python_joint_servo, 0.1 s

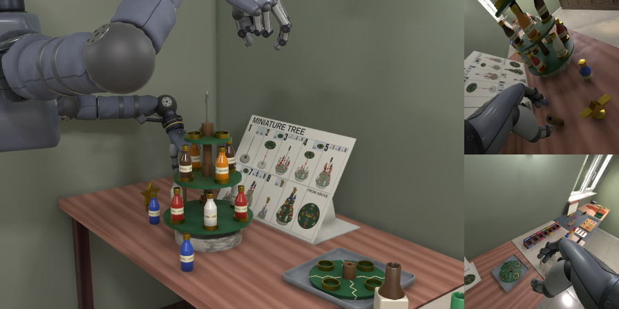R joints 106 73 -64 120 -104 103 -86, 476 -337 1334, 31 29 -90, 69 -72 0, 43, tips 14 18 124, 24 75 125, 6 76 125, -10 40 66, -22 39 60. L joints 26 49 -26 78 88 -74 -69, 513 343 883, -1 -1 -100, -34 94 0, 42, tips 15 -18 124, 24 -76 126, 6 -75 125, -10 -40 66, -22 -39 60. Torso joints 788. Base. Camera 34 -1324 1409, 35 90 -26, 93 -36 0
right.servo_j([1.855, 1.266, -1.112, 2.094, -1.823, 1.793, -1.493])
right.gripper.move(0.043)
right.move_thumb(0.014, 0.018, 0.124)
right.move_index(0.024, 0.075, 0.125)
right.move_middle(0.006, 0.076, 0.125)
right.move_ring(-0.010, 0.040, 0.066)
right.move_little(-0.022, 0.039, 0.060)
left.servo_j([0.456, 0.853, -0.446, 1.359, 1.529, -1.288, -1.197])
left.gripper.move(0.042)
left.move_thumb(0.015, -0.018, 0.124)
left.move_index(0.024, -0.076, 0.126)
left.move_middle(0.006, -0.075, 0.125)
left.move_ring(-0.010, -0.040, 0.066)
left.move_little(-0.022, -0.039, 0.060)
torso.move(0.788)
base.move(0.000, 0.000, 0.000)

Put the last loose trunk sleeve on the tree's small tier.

right.servo_j([1.855, 1.267, -1.112, 2.094, -1.823, 1.792, -1.493])
right.move_thumb(0.015, 0.018, 0.124)
right.move_ring(-0.010, 0.040, 0.065)
left.servo_j([0.450, 0.842, -0.447, 1.324, 1.527, -1.274, -1.247])
left.move_middle(0.007, -0.075, 0.125)
